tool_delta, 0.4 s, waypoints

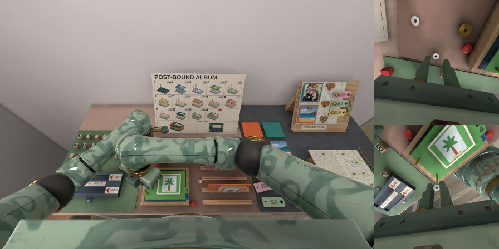R -142 549 144, -7 99 -12, 87 0 -50, 15. L -170 642 320, -1 100 0, 0 0 -100, 28. Base. Head 0 54. Camera 1472, 0 81 58, 100 0 0

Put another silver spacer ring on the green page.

R489500517500500500485 L500500500 B500500500 E501500
